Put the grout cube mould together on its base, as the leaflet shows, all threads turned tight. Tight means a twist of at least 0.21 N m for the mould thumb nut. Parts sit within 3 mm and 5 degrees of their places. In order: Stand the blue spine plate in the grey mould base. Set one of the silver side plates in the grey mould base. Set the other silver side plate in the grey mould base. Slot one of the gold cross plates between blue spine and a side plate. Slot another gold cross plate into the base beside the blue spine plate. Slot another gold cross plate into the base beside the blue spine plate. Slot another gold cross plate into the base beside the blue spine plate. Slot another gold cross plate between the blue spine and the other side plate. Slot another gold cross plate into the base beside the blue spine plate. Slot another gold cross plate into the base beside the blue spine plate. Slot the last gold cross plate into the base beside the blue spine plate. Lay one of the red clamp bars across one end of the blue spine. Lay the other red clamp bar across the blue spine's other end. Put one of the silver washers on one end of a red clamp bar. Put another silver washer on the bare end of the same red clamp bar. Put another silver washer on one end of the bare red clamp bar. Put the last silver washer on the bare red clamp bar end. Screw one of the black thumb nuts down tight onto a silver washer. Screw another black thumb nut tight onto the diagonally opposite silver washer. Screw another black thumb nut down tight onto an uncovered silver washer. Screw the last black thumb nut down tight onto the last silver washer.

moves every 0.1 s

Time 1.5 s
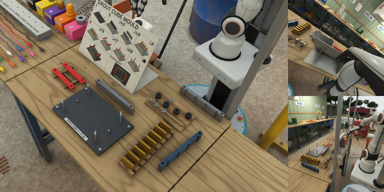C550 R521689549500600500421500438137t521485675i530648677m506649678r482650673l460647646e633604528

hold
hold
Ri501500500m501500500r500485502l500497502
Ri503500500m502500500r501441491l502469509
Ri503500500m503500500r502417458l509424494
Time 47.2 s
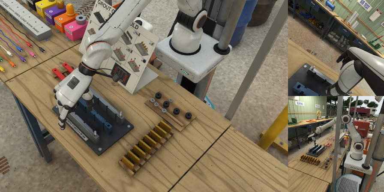C550 R450726410496600497432495427072t521503677i521631678m509562606r486557594l470556584e534618506

R535500502499500500500t500513500i500489500
R538500502t500513500i500489500
R540500502500500500500t500511500i500489500
R541501502t500510500i500489500
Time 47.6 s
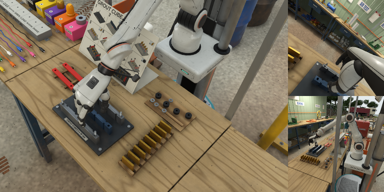C550 R467727411495600496432494427050t521519677i521616678m509562606r486557594l470556584e543613510

R541501502500500500500t500509500i500489500
R540501502t500509500i500488500
R541501502500500500500t500509500i500487500
R541501502t500509500i500487500
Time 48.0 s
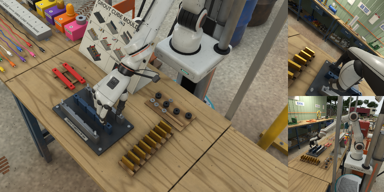C550 R484728412494600495432493427030t521530677i522601679m509562606r486557594l470556584e552609515

R542502503t500510500i500487500
R542502503499501500500t500510500i500486500
R541502502t500510500i500493499
R541502502t500510500i501493499
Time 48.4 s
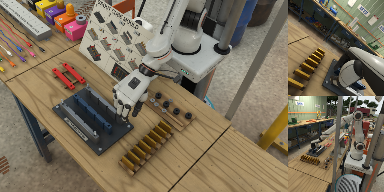C550 R502728414493600494432491428011t521542677i522587678m509562606r486557594l470556584e559606520

R540502502t500501499i501495499
R540502502500500499500t501508497i502486497m500500497r500500497l500500498
R541502502t500503500i500499500m500500499r499500500l500500501
R541502503t500501501r500500501
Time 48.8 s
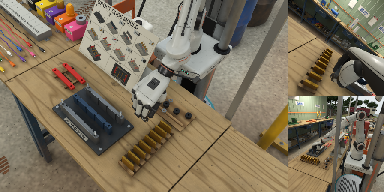C550 R520729415493600494431491428001t522549676i523579677m509562604r486557593l470556584e564605525

R541502503500500500500t499499502m500500502
R538503502t500503499i500497499m500499500r500500499l500500499
R533505502500500499500t501514496i502487496m500500496r500500496l500500496
R525510502t500501500i499502501m500499500r499500500l501500500
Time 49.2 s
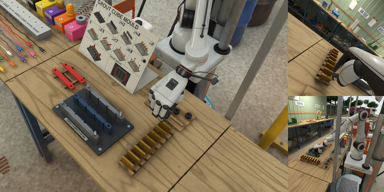C550 R536730416492599493431490428000t522555674i524574675m509562603r486557591l469556582e568604527

R514514501m500500502r500500502
R506514501l500500502
R502510501
R500505501
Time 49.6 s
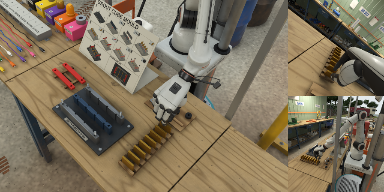C550 R539736416493600494431491428002t521549676i522583678m509562606r486557594l469556585e568605524

hold
hold
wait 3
R499500502
hold
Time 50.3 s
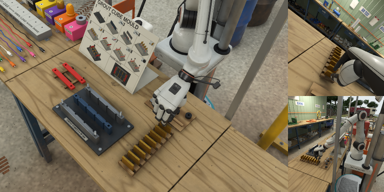C550 R539736416493600494431491428002t521549676i522583678m509562606r486557594l469556585e568605523

R499499501
hold
hold
R499505501
R500511501
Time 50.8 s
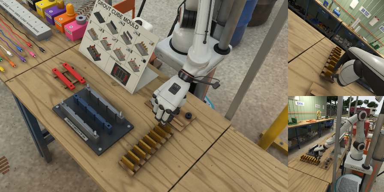C550 R538737416493600494431491428002t521549676i522583678m509562606r486557594l469556585e568605523

R500512501
R500510501499500500500
R500506501
hold
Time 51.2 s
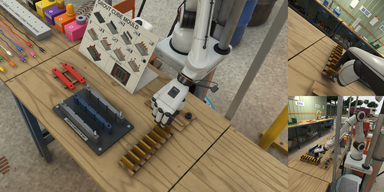C550 R538742416493600493431490428002t521549676i522583678m509562606r486557594l469556585e567606519

hold
hold
Rt500505500i501495500
hold
Rt500505500i501494500
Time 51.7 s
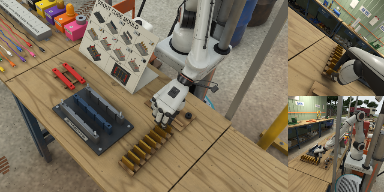C550 R539742416493600493431490428000t521553677i523580679m509562606r486557594l469556585e567606519

Rt500501500i500498500
Rt500507498i501492497m500500497r500500498l501500498
Rt501514495i502485494m500499495r500500496l501501496
Rt502519493i503482492r500500496
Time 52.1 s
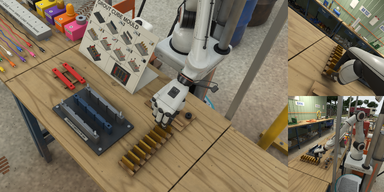C550 R539742416493600493431490428000t521554676i523578678m509561602r486557591l470556582e567606519

Ri503483493m500500495r500500496l501501496
R499493501i503482494m500500495r500500496l501501497
R499484501i503482493r500500496l501501497
R498471502500501500500m500500496r500501496l500501497
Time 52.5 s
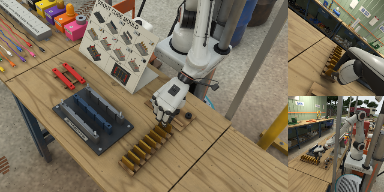C550 R538737416493600493431490428000t521554676i523577678m509561597r486557586l470558578e568605521

R494457504500503500500m500500496r500501496l500500497
R481459510500510500500m500500496r500501496l500501497
R462473517501520499500m500500496r499501496l500501497
R448490522501528499500
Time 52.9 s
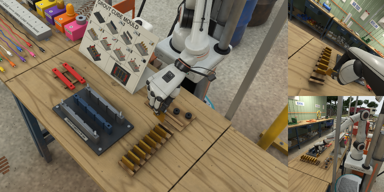C550 R527724421493600495418491444000t521554676i523577678m509562592r486558581l469559574e568604531

R443496524501531500500m500501497r499502498l500501498
R443499525501531500500
R443499525501530501500m500502498r500502499
R443499525501531501500
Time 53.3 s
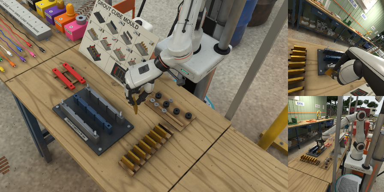C550 R502723430493600499401492486000t521554676i523577678m509564589r486560580l469560572e565605525

R443499525501531501500
R442500525501531501500
R442500525501531501500
R443499525501531501500
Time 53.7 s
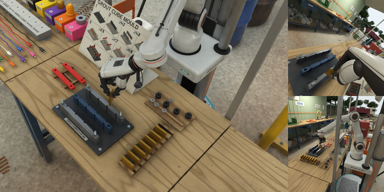C550 R477723440494600502405494532000t521554676i523577678m509564589r486560580l469560572e556608514

R444499526501531501500
R445500525501530501500
R449500523501527501500
R460502518501521501500
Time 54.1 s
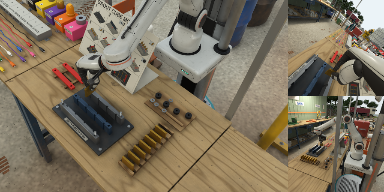C550 R454723449496600505427494568000t521554676i523577678m509564589r486560580l469560572e542616503

R477508511500512501500
R490509506500506502500
R497504503
hold
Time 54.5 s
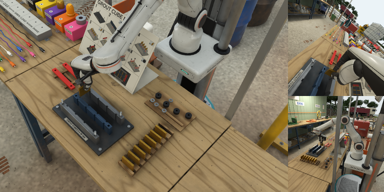C550 R450726451496600505433493574000t521554676i523577678m509564589r486560580l469560572e536620500

hold
hold
hold
R501499501
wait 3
R501500501
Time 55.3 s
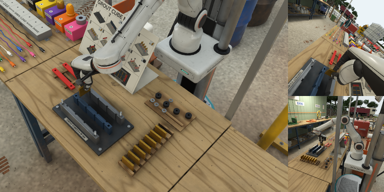C550 R450726451495600505433493574000t521554676i523577678m509564589r486560580l469560572e537620500

R501502500
R500504499
R500504500
R500504501
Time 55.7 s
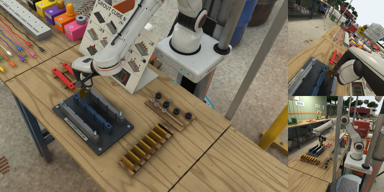C550 R450729450495600506433493573000t521554676i523577678m509564589r486560580l469560572e536621499

hold
hold
hold
R501506501
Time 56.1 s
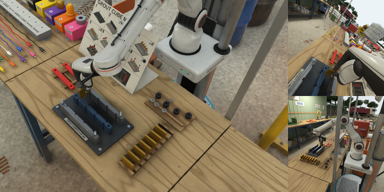C550 R450729450495600505433493574000t521554676i523577678m509564589r486560580l469560572e536621499

R501514501
R500520501
R500521501
R501517501
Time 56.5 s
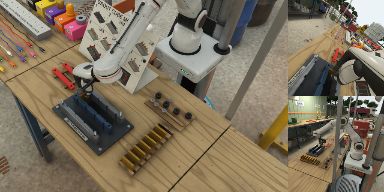C550 R450739450496600506433493574000t521554676i523577678m509564589r486560580l469560572e534624496

R501511501
R500504501
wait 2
R501500501t502514496i502487496
Rt501505499i501496499
Rt500499500i500501500
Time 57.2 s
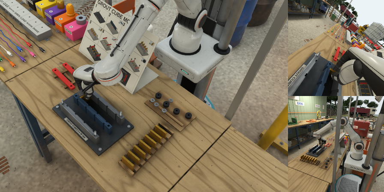C550 R450741450495600505433493574000t521554676i523578678m509564589r486560580l469560572e533625495

R500498501t500499500
R500490501t500498499i500501499
R502479500500499500500t500498500i499502500
R510466496500495500500t500498500i499503500
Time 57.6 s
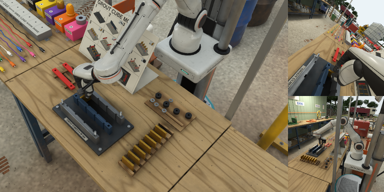C550 R450736450495600505432493573000t521551676i523579678m509564589r486560580l469560572e534623497

R520462491500490500500m500498504r500499502l501498503
R534474484500481500500i499503500m500499505r500499505l500498505
R547490477501473500500i500502500m500498511r500496507l501497508
R554498474501470501500m500500507r500498509
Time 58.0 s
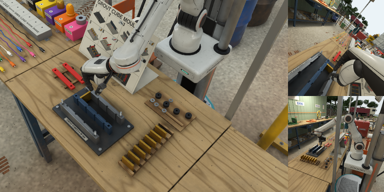C550 R464726443494600505415492552002t521550676i522583678m509562595r486558585l469557577e547614505

R554499473500470500500m500500504l500500504
R554500473499470500500m500500503r500501505l500500502
R553500474499470500500r500500503l500500502
R553499475499470499500m499500503l501500502
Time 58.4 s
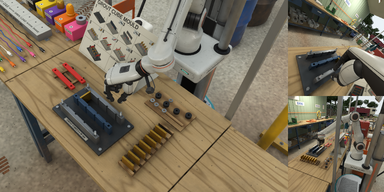C550 R488726432490600502401490508002t521550676i523583678m509562602r486557592l469556582e559608514

R553499474499469499500m499500503r500500501l501500502
R553499474499469499500m500500503l501499501
R552500474499470499500l500499501
R552500474499470499500l500499501
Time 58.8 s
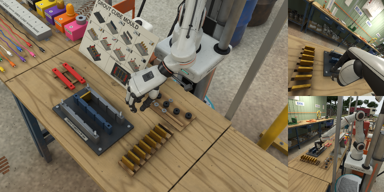C550 R511726421490599498408490463002t521550676i523583678m509562605r486557593l470556584e565605522

R552501473499470499500
R544510478499474498500
R534521483499480498500
R519524490499488498500
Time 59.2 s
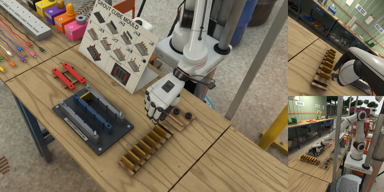C550 R531730412492600495428490431002t521550676i523583678m509562605r486557593l469555585e567605522

R506521496
R499512501
hold
R499499501
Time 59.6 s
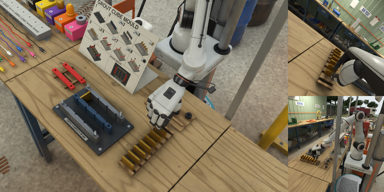C550 R533736411493600494431491428002t521550676i523583678m509562605r486557593l470555585e566606518

hold
R499500500
R499504500499500500500
R499509499
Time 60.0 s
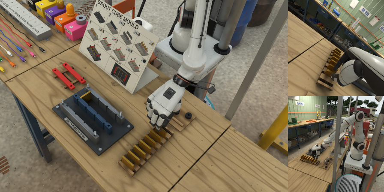C550 R533737410493600493431491428002t521550676i523583678m509562605r486557593l470555585e566606518

R499512500
R500510500
R500506501
hold
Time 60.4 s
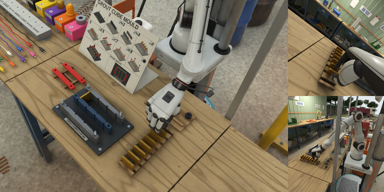C550 R533742410494600493431491428002t521550676i523583678m509562605r486557593l470555585e566607514

hold
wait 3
R499499501
hold
hold
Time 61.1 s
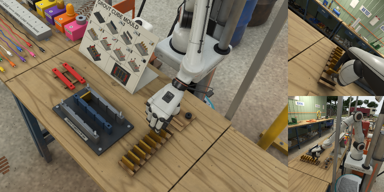C550 R533742410493600493431490428002t521550676i523583678m509562605r486557593l470555585e566607514

hold
Rt500504500i500496500
hold
Rt500504500i500496500
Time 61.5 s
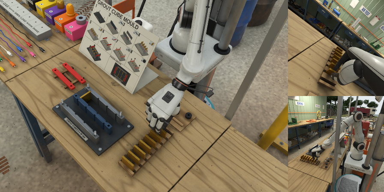C550 R533742410493600493431490428000t521553677i523580678m509562605r486557593l470555585e566607514

Ri500495500
Rt501503499i501496499
Rt501510496i502490496m500500496r500500497l501501497
Rt502518494i503484493r500500496l501501496
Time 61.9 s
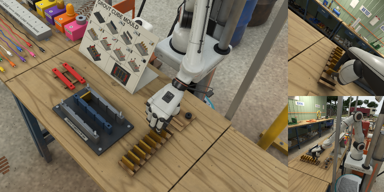C550 R533742410493600493431490428000t521554676i523578678m509562603r486557592l470556583e566607514

Rt502518494m500500495r500500496
R500493501i503484494m500500495r500500496l501501496
R500484501r500500496
R500471501m500500496r500501496l501501497
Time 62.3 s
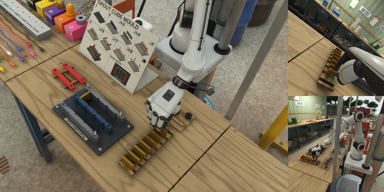C550 R533737410493600493431490428000t522555676i524578678m509562597r486557587l470557578e566607516

R500457502m500500496r500501496l500501497
R493450504500504500500
R482452509500511500500m500500496r499501496l500501497
R471466515501519499500m500500496l500501497
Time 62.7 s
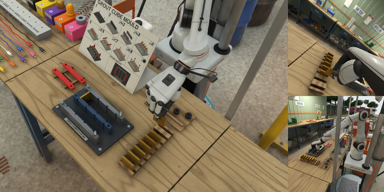C550 R528718412492599493423490437000t522555676i524578678m509562592r486558582l470558574e567604528

R461484520501526499500
R456497521501529499500m500502498r500502498l500501498
R454500521501530500500
R454499521501530501500
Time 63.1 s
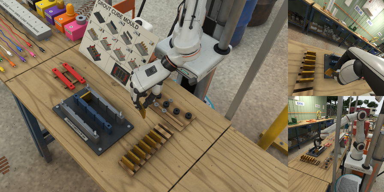C550 R509716420492600497404492474000t522555676i524578678m509564589r486560580l469560572e566605525

R454499522501530501500
R453500522501531500500
R453500522501531500500
R454500522501530501500
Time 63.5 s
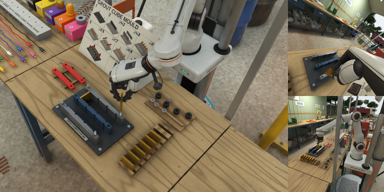C550 R489716428493600501402493519000t522555676i524578678m509564589r486560580l469560572e560607515

R454499522501530501500
R454499522501530501500
R454500522501530500500
R458507521501527500500
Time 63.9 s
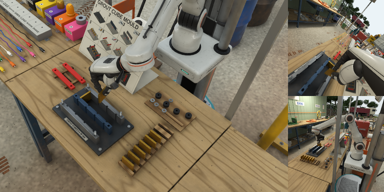C550 R469716437495600504420494559000t522555676i524578678m509564589r486560580l469560572e549614504

R464518518501523501500
R476524513501516501500
R489522507501507501500
R498513503
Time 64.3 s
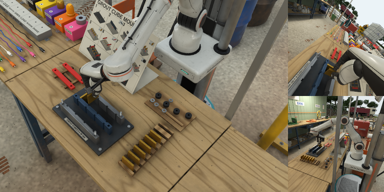C550 R460726441496600506433493574000t522555676i524578678m509564589r486560580l469560572e540621496

R500505501500500501500t503517494r499501499
hold
R500499501
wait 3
R501499501
hold
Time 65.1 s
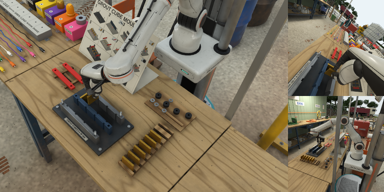C550 R460727440496600506433493574000t522555676i524578678m509564589r485561579l469560572e540622495

R501498501
hold
hold
hold
R501500501500502501500
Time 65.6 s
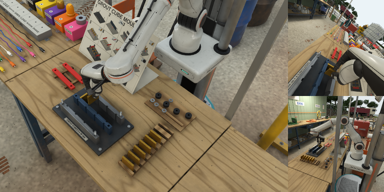C550 R460726440496600506433493574000t522555676i524578678m509564589r485561579l469560572e540622495

R501501501501503501500
R501503500501502500500
R500504500
R500504501
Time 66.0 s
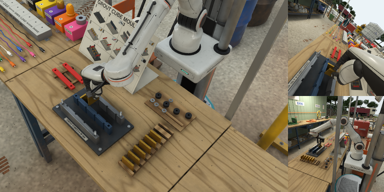C550 R461728440495600507435491575000t522555676i524578678m509564589r485561579l469560572e539623493

R500503502
hold
hold
hold
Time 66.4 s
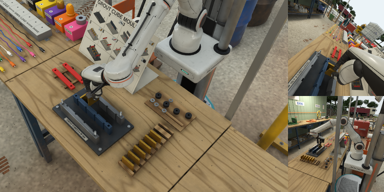C550 R460729440495600507435492575000t522555676i524578678m509564589r485561579l469560572e539623493

R500505501t504517494
R500513500
R500520501
R501521501
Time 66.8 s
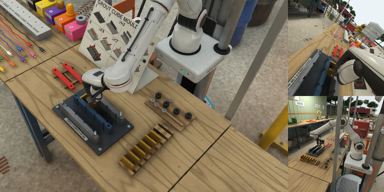C550 R460736440495600507435492576000t522555676i524578678m509564589r485561579l469560572e538625491

R501517501
R500511501
R500504501
hold
